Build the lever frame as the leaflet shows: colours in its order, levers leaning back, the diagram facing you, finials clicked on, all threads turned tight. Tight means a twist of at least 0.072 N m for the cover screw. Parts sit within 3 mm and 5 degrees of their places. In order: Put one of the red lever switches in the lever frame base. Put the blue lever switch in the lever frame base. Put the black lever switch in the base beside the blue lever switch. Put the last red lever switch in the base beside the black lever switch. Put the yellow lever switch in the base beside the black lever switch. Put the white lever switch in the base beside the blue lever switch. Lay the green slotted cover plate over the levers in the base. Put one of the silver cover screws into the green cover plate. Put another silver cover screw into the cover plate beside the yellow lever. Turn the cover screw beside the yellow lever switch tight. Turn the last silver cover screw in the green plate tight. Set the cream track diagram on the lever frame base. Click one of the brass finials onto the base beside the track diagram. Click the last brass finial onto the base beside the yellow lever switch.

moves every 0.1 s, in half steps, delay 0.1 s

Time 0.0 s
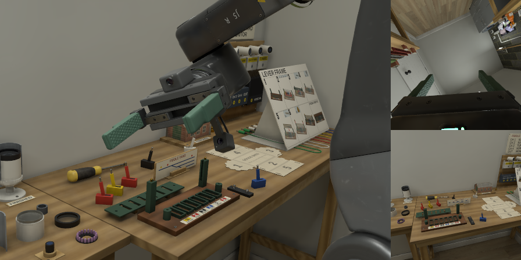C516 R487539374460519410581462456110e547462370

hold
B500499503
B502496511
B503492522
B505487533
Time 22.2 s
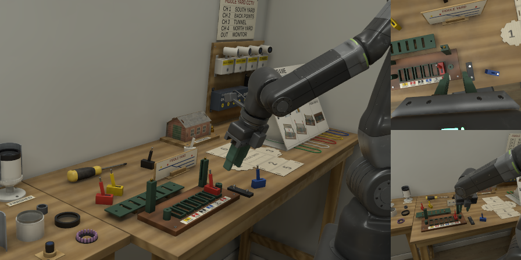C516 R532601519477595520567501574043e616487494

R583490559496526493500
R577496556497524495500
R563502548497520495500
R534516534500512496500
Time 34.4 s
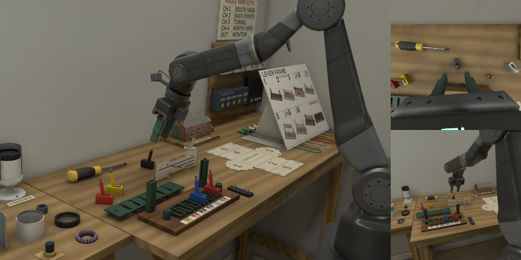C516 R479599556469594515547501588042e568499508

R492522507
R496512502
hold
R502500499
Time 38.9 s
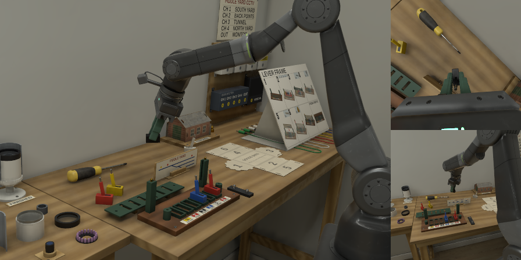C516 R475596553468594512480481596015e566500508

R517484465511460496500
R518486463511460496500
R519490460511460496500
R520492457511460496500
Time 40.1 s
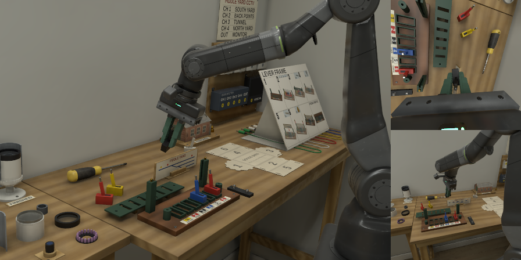C516 R488592526474596506410474535015e580493498

R523500455502460487500
R524500457501460486500
R524500457500462484500
R524502457499462485500
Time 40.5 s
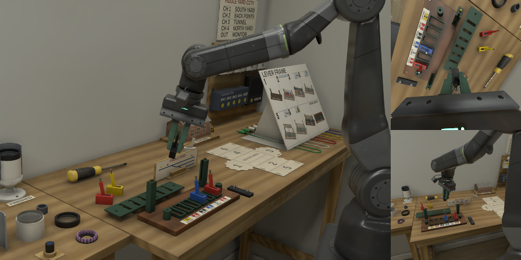C516 R493593516483599501402483505015e582492496

R524502457496462484500
R525502459494462485500
R523504460494462485500
R523506462491462484500
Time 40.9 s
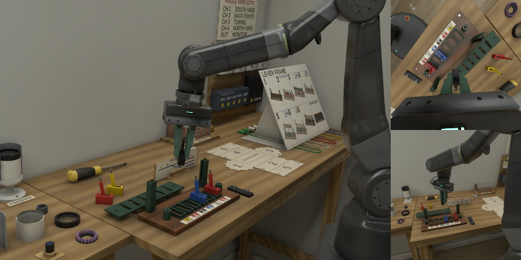C516 R497593507496600495403494476015e581492494

R523508462490460485500
R522508465491460487500
R519510469489462488500
R519514472486464487500
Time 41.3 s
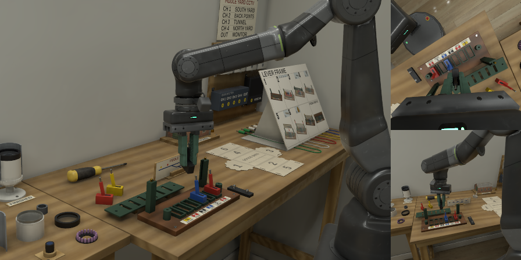C516 R502595499509599489414502448015e578493492

R516518475486464487500
R513522479484462488500
R511536487485464490500
R507546496486470492500
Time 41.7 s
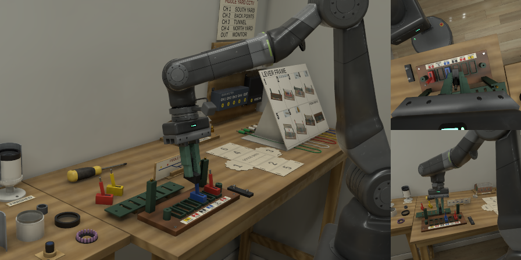C516 R505600493523596482433502426015e572496492

R504546500491482496500
R503538501
R503526501500500500500
R502514499
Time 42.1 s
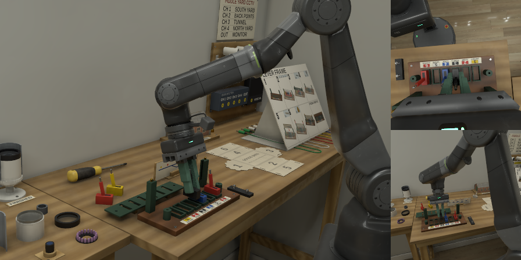C516 R506610493528594480442500419015e564500492

hold
R503500501
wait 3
R502500499
R503506501
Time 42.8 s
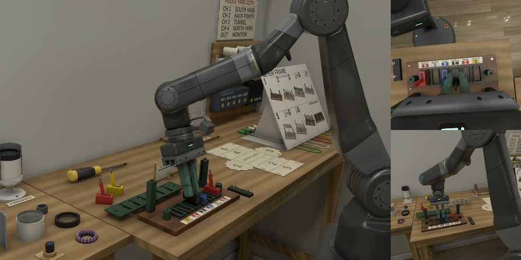C516 R505611493528594480442500419015e563500492

R501510502
R501510502
R503508501
R503508501
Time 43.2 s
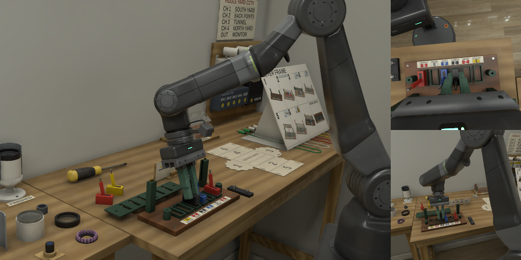C516 R505613493528594480442500419015e561501492

R500510500
R500508500
hold
R501500502
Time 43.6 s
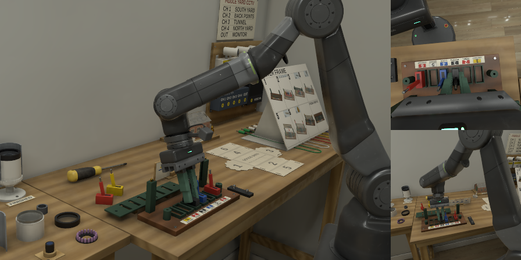C516 R505615493528594480441500419015e560502492

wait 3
R503500501501500502510
R502498499501500502507
hold
hold
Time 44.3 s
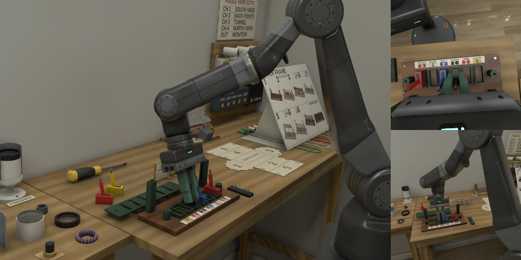C516 R505615493528594480441500419015e560502492

hold
hold
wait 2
R499480503
R496460505
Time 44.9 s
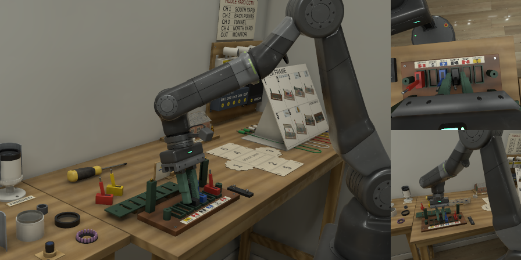C516 R505615493528594480441500419022e560501492

R495442507502504499500
R494434506504510500520
R496438505507520501500
R497448504510530501500
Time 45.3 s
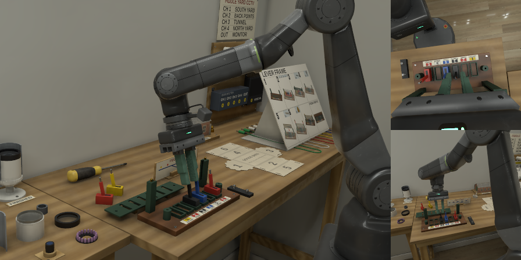C516 R503602494526595481437502422022e566499492

R496460502511534503500
R496470500511534503500
R491476500508534502500
R489480501508534502500
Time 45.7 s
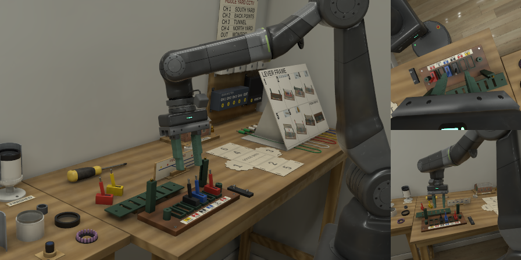C516 R502594494520596483419506441042e572496492

R485482501509536504500
R484484500509536504500
R482488501508534502500
R480490502506534503500
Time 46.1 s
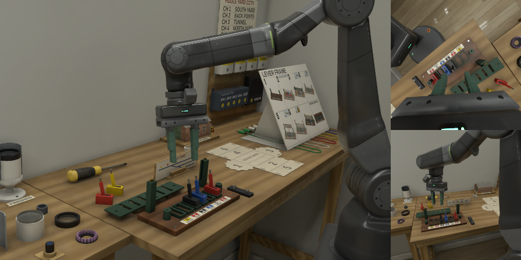C516 R498591495513598485406507466042e575495492

R476490502505536504500
R476490502505536504500
R476494502505534504500
R475494500506534506500
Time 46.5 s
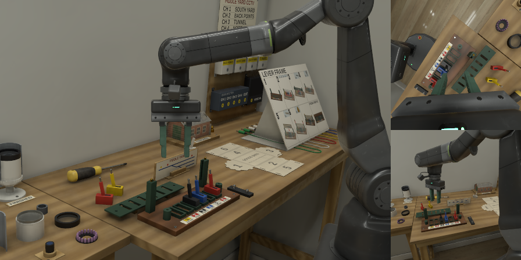C516 R493589495506599486400506493042e574495492

R473494501505536504500
R470496500505536504500
R470498500503536505500
R470496500501536506500
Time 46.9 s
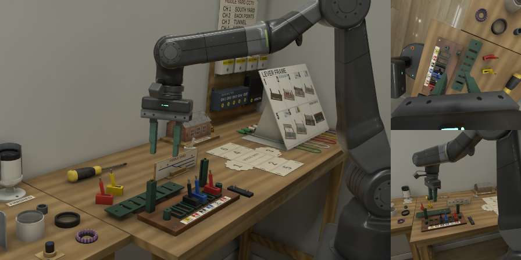C516 R486588495500599489402502520042e572496491

R470496503501534506500
R469500501501534506500
R470500500501536506500
R470498500499536507500
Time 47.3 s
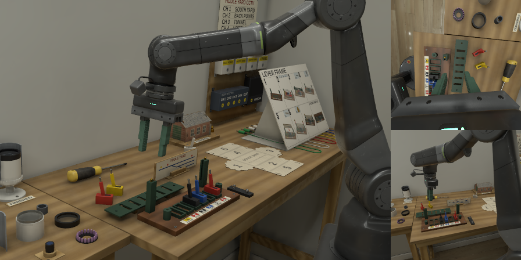C516 R479588495493599491411498546042e570497491

R470500500499536507500
R473502501498534505500
R473502501497534506500
R474502503498536508500
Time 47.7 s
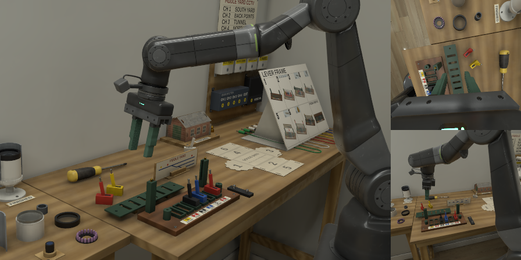C516 R472589495486599493427494568042e567498490

R473502501496536509500
R475504500495534507500
R479506503495534507500
R480508502495534507500
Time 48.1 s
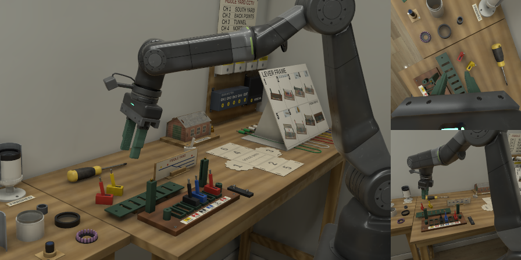C516 R466590495479598495449493586042e565499490

R482510501495534507500
R482512501493534508500
R487514501493536508500
R491518500493536508500
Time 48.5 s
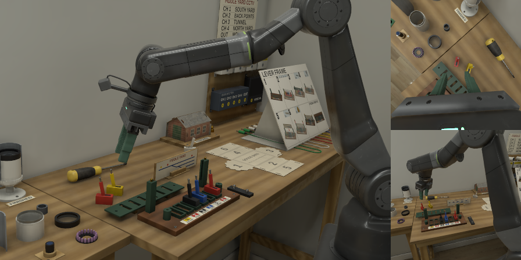C516 R461593496472596497474495596042e563500489

R494524501491534509500
R495530503491530509500
R494534501497518506500
R493534499499506503500
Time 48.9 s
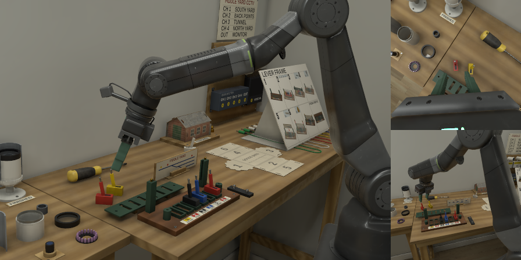C516 R459599496466594499498500600042e562501488

R496524500
R498512501
R500504500
hold
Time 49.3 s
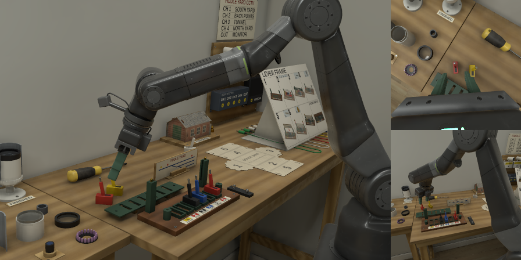C516 R458604496466594500499500600042e558503488

hold
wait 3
R504496503
hold
hold
